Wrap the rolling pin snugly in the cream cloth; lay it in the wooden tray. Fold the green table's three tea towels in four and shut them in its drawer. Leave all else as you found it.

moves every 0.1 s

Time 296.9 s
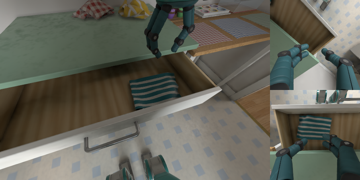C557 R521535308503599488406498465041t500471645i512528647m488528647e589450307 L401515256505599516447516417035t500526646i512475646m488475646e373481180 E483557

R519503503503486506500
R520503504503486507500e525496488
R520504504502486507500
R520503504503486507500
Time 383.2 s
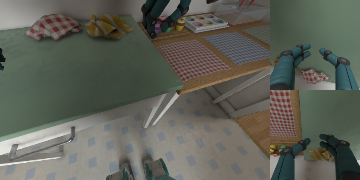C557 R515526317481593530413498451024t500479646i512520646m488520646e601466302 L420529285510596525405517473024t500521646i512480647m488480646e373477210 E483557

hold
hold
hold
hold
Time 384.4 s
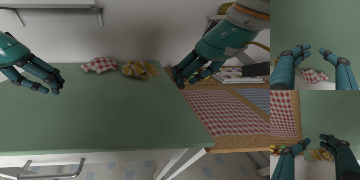C537 R538533304490593534403498478024t500479646i512520646m488520646e617473265 L438537301516596521401516501024t500521646i512480647m488480646e372484241 E499537

hold
hold
hold
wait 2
R500501518499502500500 L512498517503500500500t500501500i500499500m500498500
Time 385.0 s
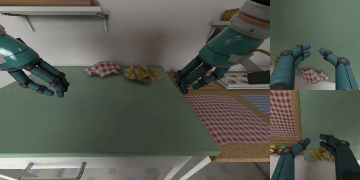C536 R540533304490593534402498479024t500479646i512520646m488520646e618474263 L440537302517596521401516502024t500521646i512480647m488480646e372484243 E500536

R500503536498504499500t500499500i500501500m500501500 L523497534505500500500t500503500i500497500m500497500
R500505543498504499500 L528498541506500500500
R501506542498504499500t500499500 L527498541506500500500t500503500i500497500m500497500
R501505541498504499500t500499500i500501500 L527497540507500500500
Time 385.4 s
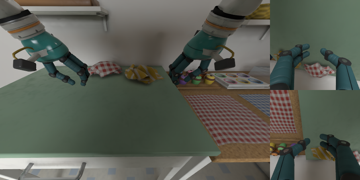C536 R540535320494595531401498485026t500478646i512521647m488521646e611475269 L450536318517594528401516503030t500524646i512477647m488477647e383489255 E500536

R500504540498504500500t500499500i500501500m500501500 L527497539507500500500t500503500i500497500m500497500
R500505540498504500500 L527497539507500500500t500502500i500498500
R500505542498504499500t500499500i500501500 L527497540507500500500t500503500i500497500m500497500
R501505541498504499500 L527497540507500500500
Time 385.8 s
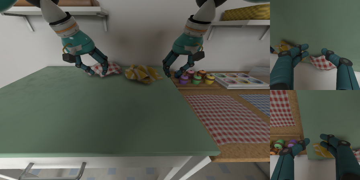C536 R539538339496596528400499491028t500477646i512522647m488522646e600477276 L462535336517591537401516505035t500527646i512474647m488475647e396491267 E500536

R501504541498504499500t500499500i500501500m500501500 L526498539506500500500t500502500i500498500m500497500
R501504541498505499500 L527497539507500500500i500498500m500498500
R500504538499504499500 L525497537507500500500t500501500m500499500
R500503524500503499500 L515498523
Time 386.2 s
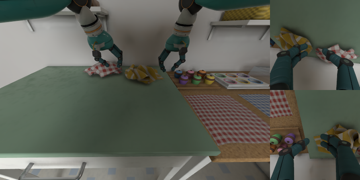C536 R539540356499597524400500498029t500476646i512523647m488523646e585478282 L473534354516588545401515506040t500529646i512472647m488472647e411491275 E500536

hold
L499500500501500500500
hold
hold
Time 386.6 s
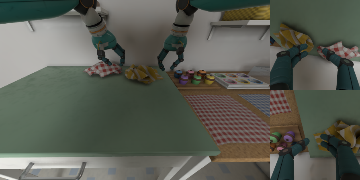C536 R539540358500597524400500499030t500476646i512523647m488523646e583478283 L474534356517587547401515507040t500529646i512472647m488472647e413490276 E500536

hold
hold
R500501500 L500501500
hold
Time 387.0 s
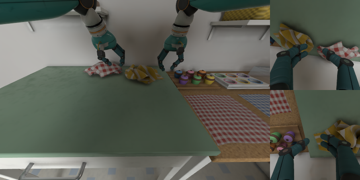C536 R539540358500597525400500499030t500476646i512523647m488523646e583478283 L474534356517587547401515507040t500529646i512472647m488472647e413491276 E500536

hold
hold
R501500500
R503500499 B500500501
R505500498 B500500504
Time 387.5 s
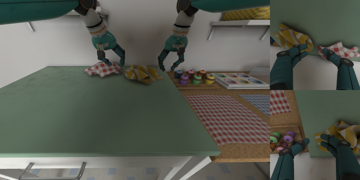C536 R540540358500597525400500499030t500476646i512523647m488523646e584478283 L474534356517587547401515507040t500529646i512472647m488472647e413491276 E500536

R508500497500501500500 B500500507
R510500496500502500500 B501500510
R513500495500503500500 B501500513
R516500495500503500500e514496495 B501499515
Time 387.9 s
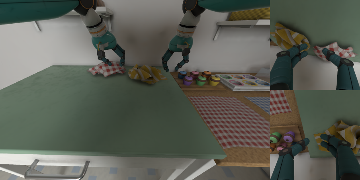C536 R545540356501597525400500502030t500476646i512523647m488523646e589478281 L474534356517587547401515507040t500529646i512472647m488472647e413491276 E500536

R519500493500504500500 B501499517
R520499492500504500500 B502500519
R521501490499504500500 B502500520
R521500490499504500500 B502499521
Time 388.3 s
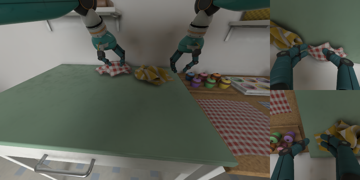C536 R555540352502597524400500508030t500476646i512523647m488523646e596477277 L474534356517587547401515507040t500529646i512472647m488472647e414491277 E500536

R523500490500504500500 B502499522
R524500489500505500500 B501500523
R523500488500505500500 B501500523
R520499488500504500500 B502499522
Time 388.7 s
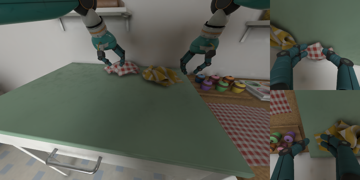C536 R565540348504597524401500515030t500476646i512523647m488523646e605477272 L474534356517587547401515507040t500529646i512472647m488472647e414491277 E500536

R520500489500504500500 B502499521
R520501490500504501500 B502500520
R518501489499504500500 B502500518
R516499490499503500500 B501500517
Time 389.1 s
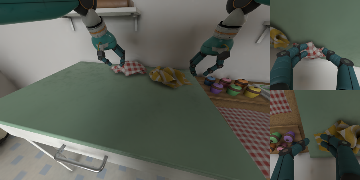C536 R573540343505597524402500521030t500476646i512523647m488523646e612476267 L474534356517587547401515507040t500529646i512472647m488472647e414491276 E500536

R514500491500503500500 B501499515
R511500492 B501499512
R509500495500502500500 B501500509
R506500497 B500500507
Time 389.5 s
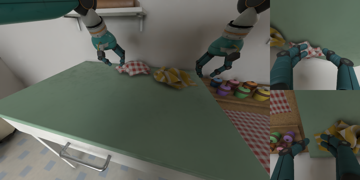C536 R578540340506597524403500524030t500476646i512523647m488523646e616475264 L474534356517587547401515507040t500529646i512472647m488472647e413491276 E500536

R503500498
hold
hold
hold
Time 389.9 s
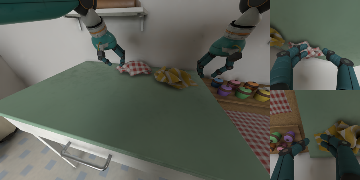C536 R578540340506597524403500524030t500476646i512523647m488523646e616475264 L474534356517587547401515507040t500529646i512472647m488472647e413491276 E500536

hold
hold
hold
R501499503499493499500
R501500506498486498500t500501500i500499500
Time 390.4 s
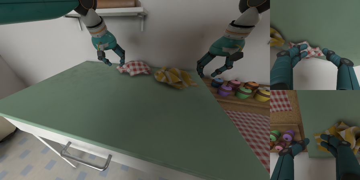C536 R578540341505597523402501517030t500476646i512523647m488523646e616475264 L474534356517587547401515507040t500529646i512472647m488472647e413491276 E500536

R501501507497484498500m500499500
R502502507497485498500m500501500
R502502507497484498500m500499500
R501502506497484498500t500501500m500501500
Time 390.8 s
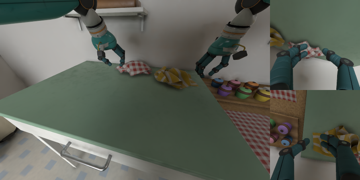C536 R579541344503598519400505493028t500477646i512522647m488523646e613475267 L474534356517587547401515507040t500529646i512472647m488472647e413491276 E500536

R501502506497484498500t500504499i500497500m500498500
R502502507497484498500t500501500i500498500m500498500
R501503507497485498500t500504499i500497499m500497499
R501502506497485497500t500500501i500499500m500498500
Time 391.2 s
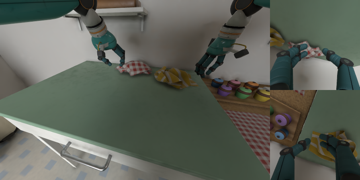C536 R579542346502599515405507469023t500480645i512519646m488521646e610476269 L474534356517587547401515507040t500529646i512472647m488472647e413491276 E500536

R501502506497484497500t500502500i500498500
R502502507497484498500t500499501i500500501m500499501
R502503507497484498500
R501503506497484498500t500499500
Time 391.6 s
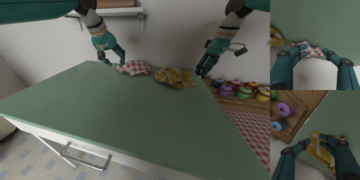C536 R580543349502599511416508446023t500480646i512519647m488520647e606476273 L474534356517587547401515507040t500529646i512472647m488472647e413491276 E500536

R500505505498484498500
R500507505498484499500
R500508504498484499500
R500507504499483499500t500501500m500499500
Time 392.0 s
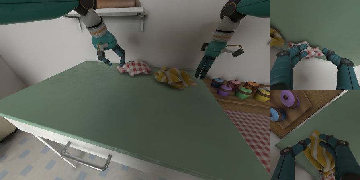C536 R580546351502600508432507427023t500480646i512519647m488519647e601478275 L474534356517587547401515507040t500529646i512472647m488472647e413491276 E500536

R500508504499483499500
R501508504498484499500
R500508504498484499500
R500508504498483499500
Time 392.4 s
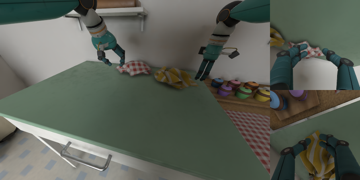C536 R580550353501600506453506412022t500480646i512519647m488519647e597480277 L474534356517587547401515507040t500529646i512472647m488472647e413491276 E500536

R500508504499483499500
R500507504499485499500
R500504503499490499500
hold
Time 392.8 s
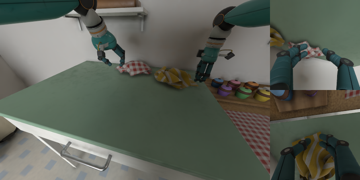C536 R580552354501600504470504405022t500480646i512519647m488519647e593481279 L474534356517587547401515507040t500529646i512472647m488472647e413491276 E500536

hold
hold
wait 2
R500501500
hold
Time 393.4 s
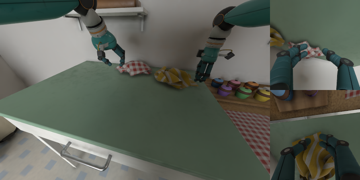C536 R580552354501600504470505405022t500480646i512519647m488519647e592481279 L474534356517587547401515507040t500529646i512472647m488472647e413491276 E500536

hold
hold
R499505500
R498510500
R498512500
